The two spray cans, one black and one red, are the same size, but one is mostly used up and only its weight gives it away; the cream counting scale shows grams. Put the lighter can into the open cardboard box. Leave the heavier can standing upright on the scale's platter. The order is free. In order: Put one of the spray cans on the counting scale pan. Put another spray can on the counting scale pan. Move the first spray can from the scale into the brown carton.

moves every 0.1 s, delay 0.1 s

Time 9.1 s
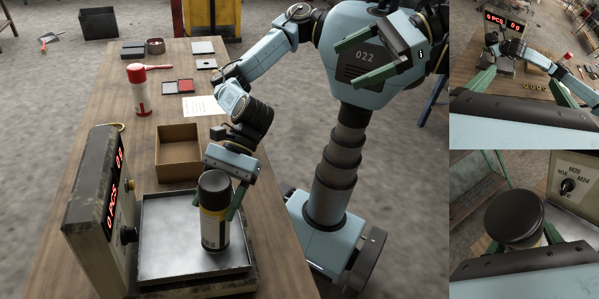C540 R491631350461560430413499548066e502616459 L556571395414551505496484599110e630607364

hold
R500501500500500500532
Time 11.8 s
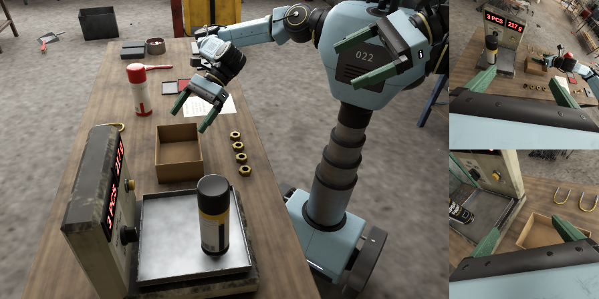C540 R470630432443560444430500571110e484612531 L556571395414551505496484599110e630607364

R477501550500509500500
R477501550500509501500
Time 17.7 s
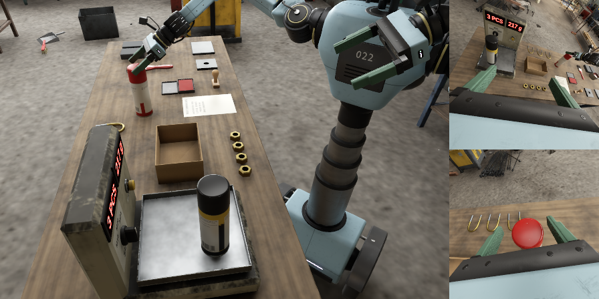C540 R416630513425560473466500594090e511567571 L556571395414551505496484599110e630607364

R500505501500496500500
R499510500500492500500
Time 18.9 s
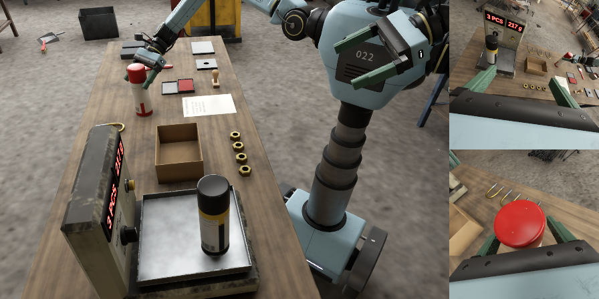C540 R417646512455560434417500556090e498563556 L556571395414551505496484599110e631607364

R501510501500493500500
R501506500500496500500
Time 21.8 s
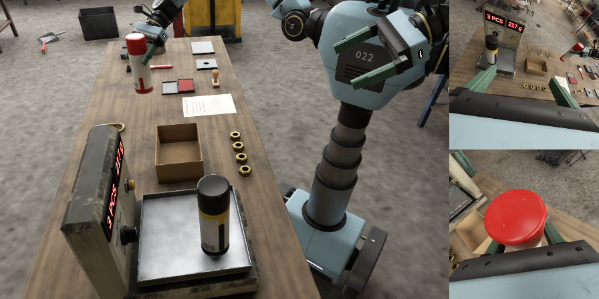C540 R425619502456560433416500555066e508541550 L556571395414551505496484599110e630607364

R535494461499507499500
R534497461500507499500
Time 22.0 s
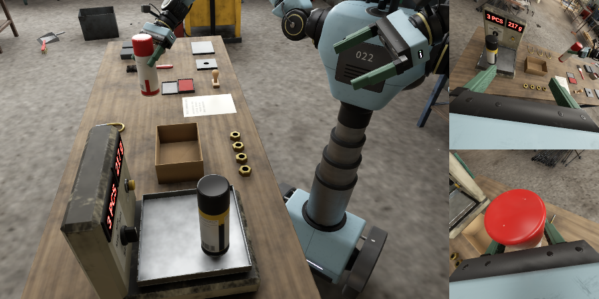C540 R432616493452560436420500560066e513538553 L556571395414551505496484599110e630607364

R535500460500506499500
R534500459500505500500e491535523
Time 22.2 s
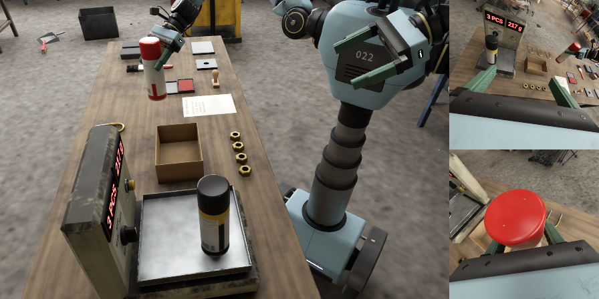C540 R440616485449560439423500564066e515540557 L556571395414551505496484599110e630607364

R533500459499505500500e482537512
R532501458499504500500e474535499
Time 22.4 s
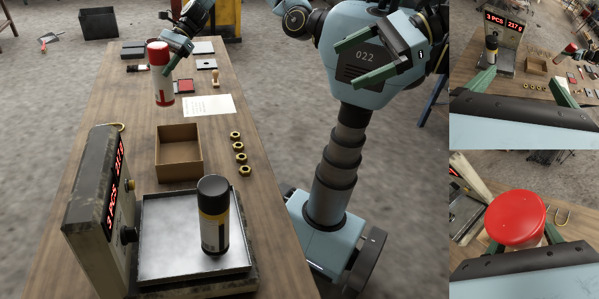C540 R447616475446560441426500567066e513547562 L556571395414551505496484599110e630607364

R531501457500503500500e468534489
R526501460
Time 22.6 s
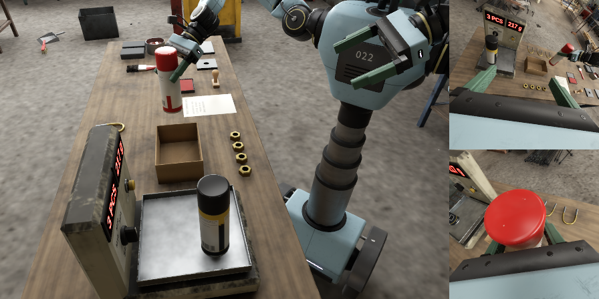C540 R454616466444560442428500570066e508555563 L556571395414551505496484599110e630607364

R521502464
R517500468
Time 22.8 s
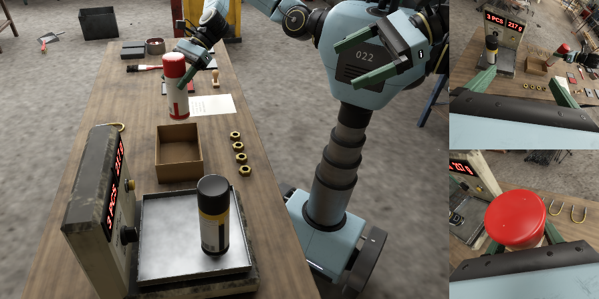C540 R460617457443560444429500571066e500563559 L556571395414551505496484599110e630607364

R512500477499500499500e474589477
R507500485e485591475
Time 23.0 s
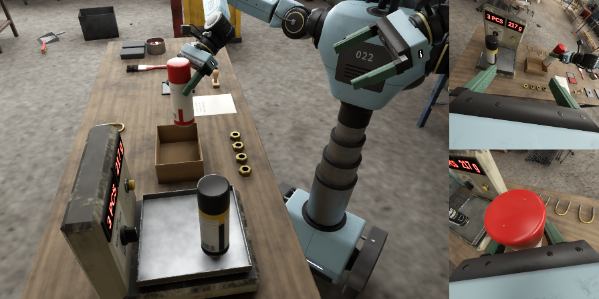C540 R464617449443560444429499571066e493576555 L556571395414551505496484599110e630607364

R505499485e492569471
R506498483500499500500e494541470
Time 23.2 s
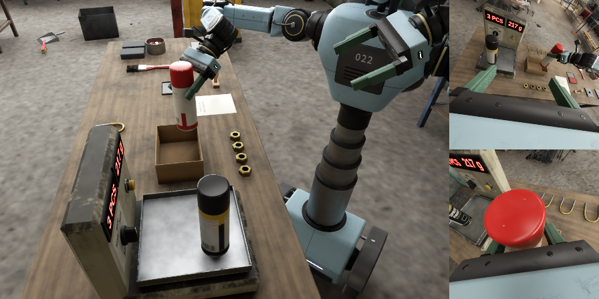C540 R466617446443560444430500571066e489598550 L556572395414551505496484599110e630607364

R508500482
R506500480500499500500
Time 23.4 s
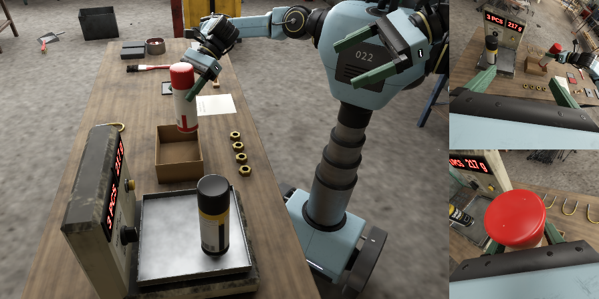C540 R467617442443560443429500571066e488607543 L556571395414551505496484599110e630607364

R506500468499498500500
R508499453499496500500
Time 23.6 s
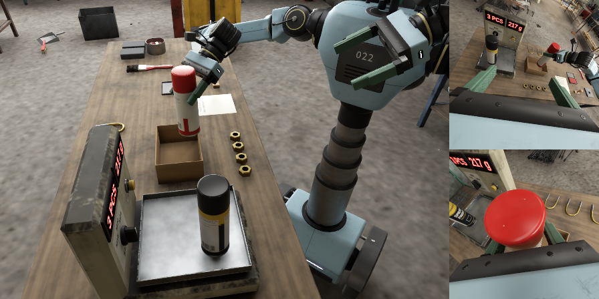C540 R468617438444560443429500570066e487613537 L556571395414551505496484599110e630607364

R508498445500495500500
R505497444500494500500
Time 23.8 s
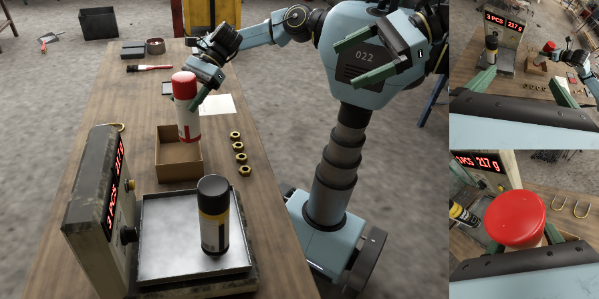C540 R469617428445560441427500569066e485619524 L556571395414551505496484599110e630607364

R502497445499493500500
R500499446499492500500
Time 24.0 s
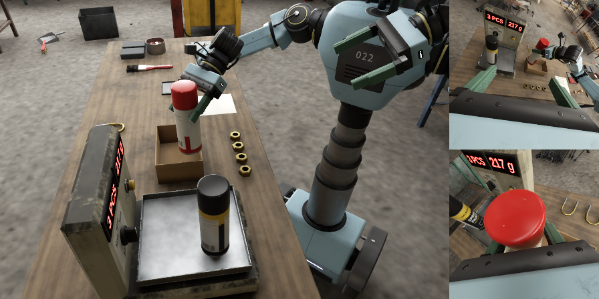C540 R470617415448560439424500565066e485622511 L556571395414551505496484599110e630607364

R499501446500492500500
R498503446499492500500
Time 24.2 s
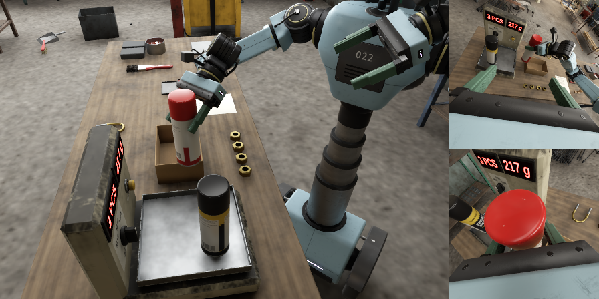C540 R470617403451560436421500561066e486623501 L556571395414551505496484599110e630607364

R497508447499492500500
R497514451499493500500
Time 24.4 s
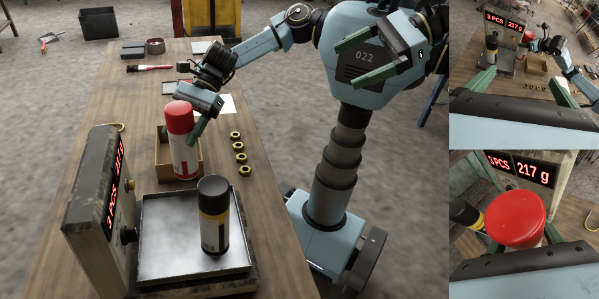C540 R470618391455560434417500556066e488622491 L556571395414551505496484599110e630607364

R497521461499494499500
R497527474499495499500
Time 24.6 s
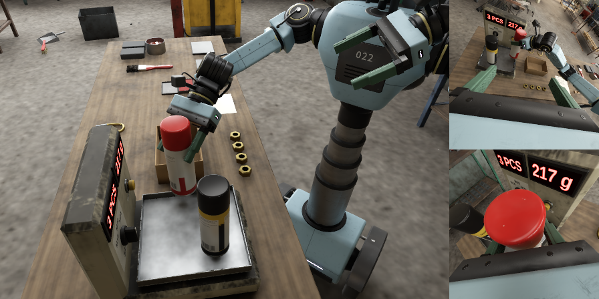C540 R469621379458559431414500551066e490622483 L556571395414551505496484599110e630607364

R498526488
R499520497
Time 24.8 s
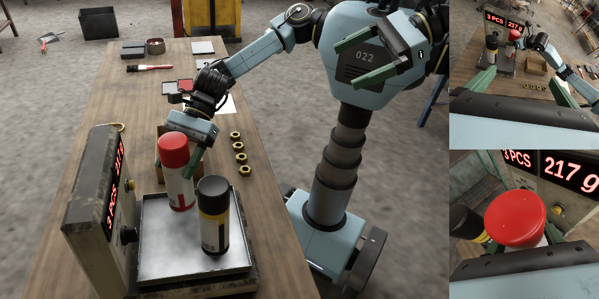C540 R469626373462559429412500548066e492623480 L556571395414551505496484599110e630607364

R499513501
R499508502500500500500
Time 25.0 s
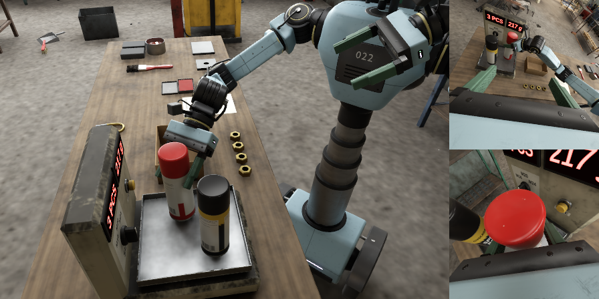C540 R469631372462559429412500547066e493625480 L556571395414551505496484599110e630607364

R499503502
R499502501501501500532
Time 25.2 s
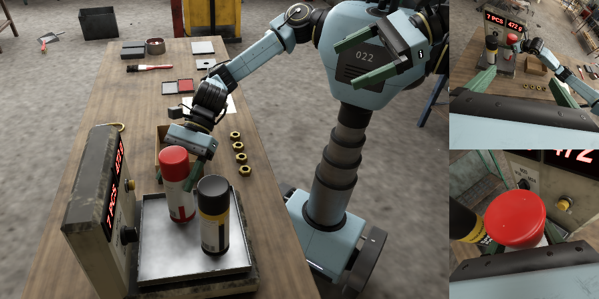C540 R469633372462559429412500547066e493626481 L556571395414551505496484599110e630607364

hold
hold
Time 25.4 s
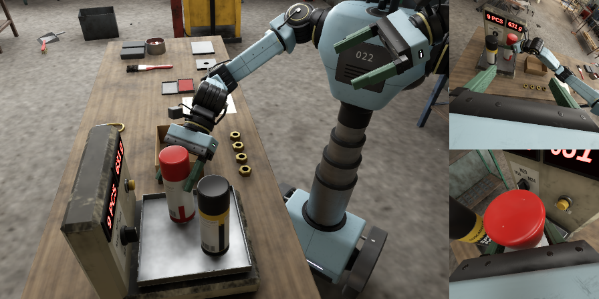C540 R469633372462559429412500548074e494626481 L556571395414551505496484599110e630607364

hold
hold
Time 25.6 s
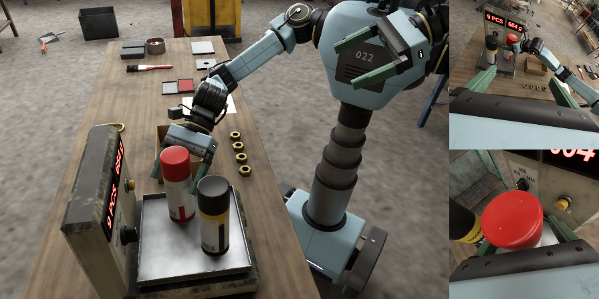C540 R469633372461559430412500548098e494626481 L556571395414551505496484599110e630607364

hold
R504497506
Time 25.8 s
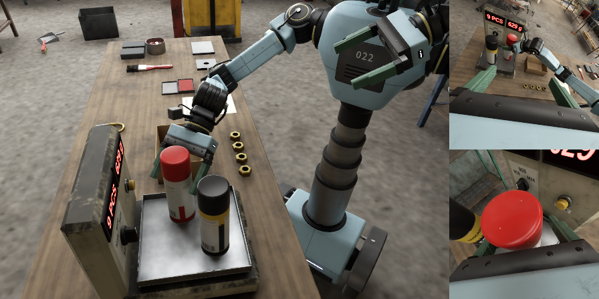C540 R469633372461560430412500548098e494626481 L556571395414551505496484599110e630607364

R509493513
R519489521
